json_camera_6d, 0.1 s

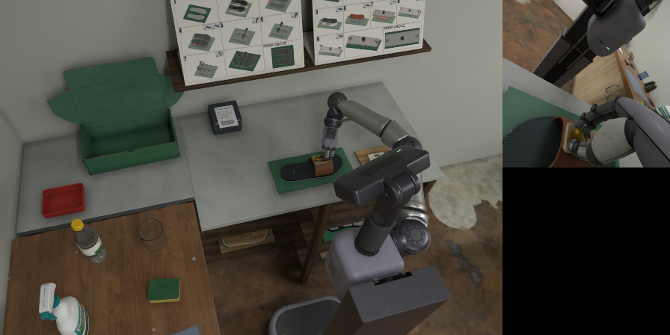R 288 -48 1514, -2 60 80, -24 77 -58, 15, tips 12 25 104, 20 52 105, 6 53 105, -8 37 47. Base. Camera 1274, 2 -60 -80
{"arm": {"position": [0.288, -0.048, 1.514], "rotation": [0.969, 0.208, -0.130, -0.244, 0.774, -0.585], "gripper": 0.015, "thumb": [0.012, 0.025, 0.104], "index": [0.020, 0.052, 0.105], "middle": [0.006, 0.053, 0.105], "ring": [-0.008, 0.037, 0.047]}, "base": [0.000, 0.000, 0.000]}

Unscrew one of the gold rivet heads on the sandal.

{"arm": {"position": [0.288, -0.048, 1.514], "rotation": [0.869, 0.407, -0.281, -0.495, 0.690, -0.529], "gripper": 0.020, "thumb": [0.011, 0.023, 0.104], "index": [0.020, 0.055, 0.105], "middle": [0.006, 0.056, 0.105], "ring": [-0.008, 0.037, 0.047]}, "base": [0.000, 0.000, 0.000]}
